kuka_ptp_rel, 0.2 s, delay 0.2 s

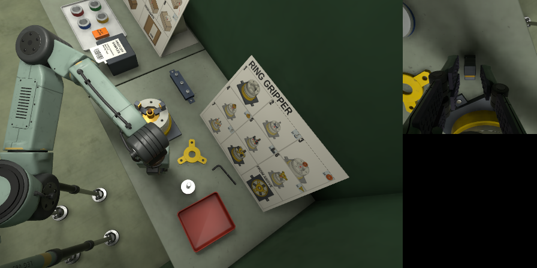R joints -67 106 73 136 -113 -90 43, 540 -29 58, 0 0 -100, -91 41 0, 28. Torso joints 613. Base. Camera 537 -190 760, 24 27 -93, 90 -42 11

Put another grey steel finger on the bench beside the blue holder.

PTP_REL {A1 -3.46, A2 2.92, A3 -1.80, A4 -3.85, A5 -2.86, A6 -0.94, A7 -11.27}
